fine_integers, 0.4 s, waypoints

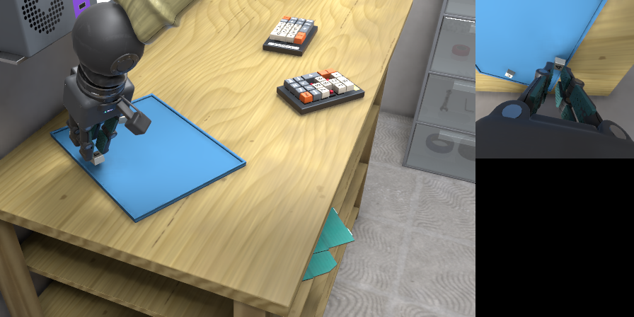R 940 -285 55, 39 -25 -89, 55 84 1, 15. Camera 555 317 539, 19 -77 -61, -97 -25 1
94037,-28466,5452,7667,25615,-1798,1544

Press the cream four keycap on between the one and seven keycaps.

87764,-31322,7736,12176,24027,-2922,561
